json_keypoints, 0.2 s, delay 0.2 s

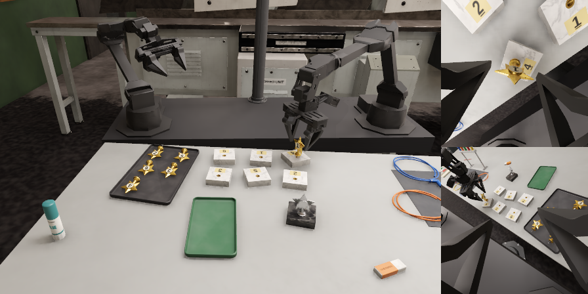R 248 -312 255, 62 56 -55, 63 -77 -8, 66. L 367 59 71, 1 -1 -100, -90 -44 -1, 66. Camera 1206 -180 526, -87 0 -49, 1 100 0
{"right": {"points": [173.4, -379.4, 321.0, 220.6, -279.1, 258.2, 274.5, -345.7, 251.2]}, "left": {"points": [365.5, 60.0, 191.0, 328.3, 40.3, 70.7, 405.1, 78.1, 71.2]}}

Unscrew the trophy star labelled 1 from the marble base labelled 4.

{"right": {"points": [173.3, -379.4, 321.0, 220.5, -279.1, 258.2, 274.5, -345.7, 251.2]}, "left": {"points": [365.3, 59.9, 191.0, 324.5, 67.8, 70.6, 408.3, 50.2, 71.4]}}
